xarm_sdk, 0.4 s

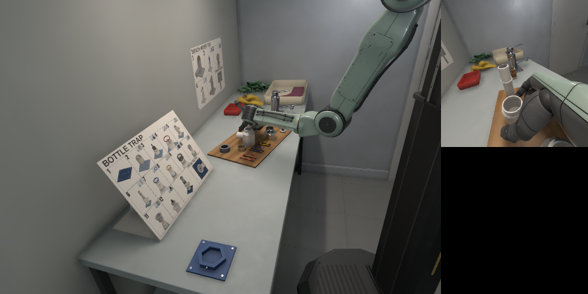R 490 -502 50, 45 -55 -71, -77 -63 0, 48, tips 19 10 149, 20 103 150, 8 52 90, -13 49 80. Base. Camera 487 779 617, 11 -88 -47, -99 -7 -10
arm.set_servo_cartesian([490.4, -501.5, 49.7, 179.7, -44.9, -50.4])
arm.set_gripper_position(357)
arm.move_thumb(19.5, 10.1, 148.9)
arm.move_index(19.8, 102.6, 150.3)
arm.move_middle(7.7, 52.4, 89.6)
arm.move_ring(-13.1, 48.7, 79.6)
base.move(0.0, 0.0, 0.0)

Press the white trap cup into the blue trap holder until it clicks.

arm.set_servo_cartesian([490.4, -501.6, 49.5, 179.7, -44.9, -50.3])
arm.set_gripper_position(287)
arm.move_thumb(19.6, 16.2, 148.9)
arm.move_index(19.8, 97.1, 150.3)
arm.move_middle(7.7, 52.4, 90.5)
arm.move_ring(-13.1, 48.7, 79.7)
